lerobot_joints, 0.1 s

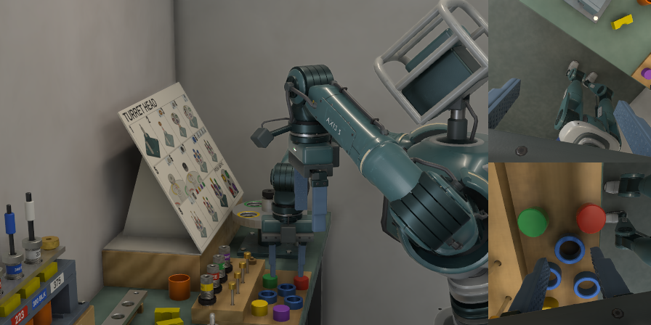R joints 101 27 -103 116 -85 79 -13, 367 -59 1044, 1 1 -100, -98 -18 -1, 48. L joints 159 71 -116 118 129 -115 71, 279 320 1293, -1 0 -100, 34 -94 0, 110. Torso joints 482. Base. Camera 152 1551 1670, 18 -96 -23, -98 -18 -1
{"right_j1.pos": 101.2, "right_j2.pos": 27.2, "right_j3.pos": -102.7, "right_j4.pos": 116.0, "right_j5.pos": -84.8, "right_j6.pos": 78.6, "right_j7.pos": -13.3, "right_grip.pos": 44, "left_j1.pos": 159.3, "left_j2.pos": 71.0, "left_j3.pos": -116.1, "left_j4.pos": 118.2, "left_j5.pos": 129.0, "left_j6.pos": -115.1, "left_j7.pos": 70.7, "left_grip.pos": 100, "t1.pos": 482.0, "forward.pos": 0.0, "left.pos": 0.0, "turn_left.pos": 0.0}

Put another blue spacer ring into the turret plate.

{"right_j1.pos": 100.4, "right_j2.pos": 27.1, "right_j3.pos": -103.3, "right_j4.pos": 115.9, "right_j5.pos": -85.9, "right_j6.pos": 78.0, "right_j7.pos": -13.2, "right_grip.pos": 44, "left_j1.pos": 159.3, "left_j2.pos": 71.0, "left_j3.pos": -116.1, "left_j4.pos": 118.2, "left_j5.pos": 129.0, "left_j6.pos": -115.1, "left_j7.pos": 70.7, "left_grip.pos": 100, "t1.pos": 482.0, "forward.pos": 0.0, "left.pos": 0.0, "turn_left.pos": 0.0}
